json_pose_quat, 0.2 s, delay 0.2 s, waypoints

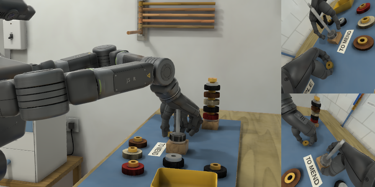R 596 118 940, -17 21 -96, 78 62 0, 64, tips 15 8 124, 24 86 125, 6 87 125, -10 40 66, -21 39 59. L 555 245 897, 0 0 -100, -81 59 0, 21, tips 15 -29 124, 23 -65 125, 6 -64 125, -10 -43 56, -22 -42 51. Camera 766 -897 1233, -26 95 -18, 96 27 1
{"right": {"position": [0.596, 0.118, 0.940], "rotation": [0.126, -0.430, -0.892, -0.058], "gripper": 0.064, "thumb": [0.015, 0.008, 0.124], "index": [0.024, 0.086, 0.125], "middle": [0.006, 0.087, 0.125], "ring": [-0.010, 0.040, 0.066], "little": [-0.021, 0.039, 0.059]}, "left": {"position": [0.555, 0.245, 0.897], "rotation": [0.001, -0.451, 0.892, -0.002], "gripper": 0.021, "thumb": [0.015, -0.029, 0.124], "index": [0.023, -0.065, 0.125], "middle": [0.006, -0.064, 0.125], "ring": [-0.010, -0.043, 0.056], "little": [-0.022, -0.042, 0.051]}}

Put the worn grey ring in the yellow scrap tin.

{"right": {"position": [0.596, 0.117, 0.934], "rotation": [0.128, -0.436, -0.888, -0.061], "thumb": [0.015, 0.007, 0.124], "index": [0.024, 0.087, 0.125], "middle": [0.006, 0.088, 0.125]}, "left": {"position": [0.555, 0.245, 0.895], "rotation": [0.000, -0.451, 0.892, 0.000], "gripper": 0.006, "thumb": [0.018, -0.044, 0.120], "index": [0.022, -0.054, 0.122], "middle": [0.007, -0.060, 0.124], "little": [-0.021, -0.041, 0.051]}}
